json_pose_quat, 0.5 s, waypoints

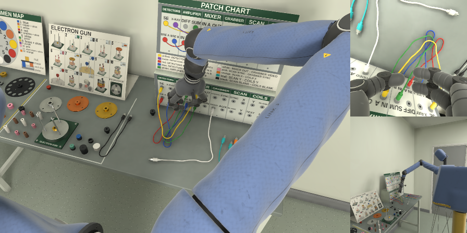R 791 -122 1007, 15 15 -98, -40 91 8, 13, tips 0 -19 159, 15 17 160, -15 17 160. Base. Camera 24 -310 1843, 63 19 -75, 29 -96 0
{"arm": {"position": [0.791, -0.122, 1.007], "rotation": [0.088, -0.200, 0.974, 0.058], "gripper": 0.013, "thumb": [0.000, -0.019, 0.159], "index": [0.015, 0.017, 0.160], "middle": [-0.015, 0.017, 0.160]}, "base": [0.000, 0.000, 0.000]}

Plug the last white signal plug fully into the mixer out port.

{"arm": {"position": [0.703, -0.093, 1.008], "rotation": [0.074, -0.506, 0.857, 0.068], "thumb": [0.000, -0.019, 0.158], "middle": [-0.015, 0.018, 0.160]}}
